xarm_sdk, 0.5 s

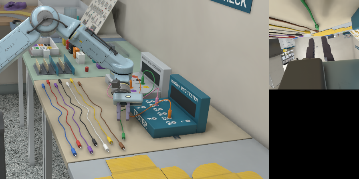R -106 -536 54, -72 21 -66, -31 -95 3, 19. Base. Camera -1291 -114 659, 87 -34 -37, -34 -94 8
arm.set_servo_cartesian([-105.9, -536.5, 54.2, 177.3, 49.0, -19.9])
arm.set_gripper_position(221)
base.move(0.0, 0.0, 0.0)

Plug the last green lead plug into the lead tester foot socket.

arm.set_servo_cartesian([-116.7, -532.2, 37.9, 179.9, 51.8, -15.8])
base.move(-0.2, 0.0, 0.0)
